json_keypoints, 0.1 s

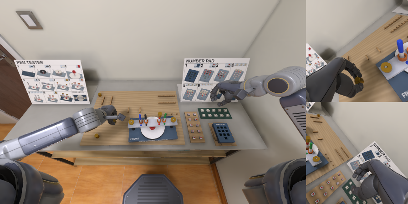R 439 -293 261, 0 0 -100, 93 38 0, 18, tips 15 30 124, 24 64 125, 6 63 126, -10 41 66, -22 39 59. L 413 208 132, 0 0 -100, -100 -6 0, 14, tips 15 -31 125, 24 -59 126, 6 -62 126, -10 -42 57, -22 -41 52. Base. Head 0 52. Camera 108 0 676, 62 0 -79, 0 -100 0
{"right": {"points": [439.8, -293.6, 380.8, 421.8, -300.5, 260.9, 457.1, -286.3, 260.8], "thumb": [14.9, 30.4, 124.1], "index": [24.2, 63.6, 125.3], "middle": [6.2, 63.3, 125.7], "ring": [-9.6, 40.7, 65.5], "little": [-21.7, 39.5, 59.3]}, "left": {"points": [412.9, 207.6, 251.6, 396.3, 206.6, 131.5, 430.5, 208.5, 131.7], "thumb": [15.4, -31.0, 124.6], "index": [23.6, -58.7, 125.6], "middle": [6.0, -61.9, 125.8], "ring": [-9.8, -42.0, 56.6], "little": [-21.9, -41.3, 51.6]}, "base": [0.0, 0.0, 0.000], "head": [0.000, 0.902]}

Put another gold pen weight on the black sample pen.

{"right": {"points": [439.5, -293.4, 380.8, 421.6, -300.3, 260.9, 456.6, -286.1, 260.8], "thumb": [15.0, 30.3, 124.1], "middle": [6.2, 62.5, 125.8], "ring": [-9.7, 40.6, 64.7], "little": [-21.4, 39.4, 58.7]}, "left": {"points": [414.1, 163.4, 283.1, 404.4, 164.0, 163.1, 424.4, 162.7, 163.1], "thumb": [15.4, -42.0, 120.6], "index": [22.6, -53.7, 123.6], "middle": [6.0, -55.8, 122.8], "ring": [-9.9, -42.1, 56.4], "little": [-21.2, -40.5, 52.1]}}
